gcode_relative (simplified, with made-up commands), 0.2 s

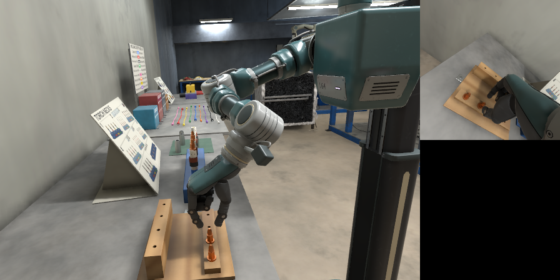R 453 212 870, 1 0 -100, 100 -2 1, 11, tips 15 28 125, 15 65 126, 6 43 74, -10 40 66, -22 39 60. Base. Camera 471 667 1180, -6 -96 -29, -100 8 -5

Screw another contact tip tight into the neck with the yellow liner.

G91 G1 X-0.3 Y-0.6 Z0.2 A-0.1 B0.1 C0.2 S10.7
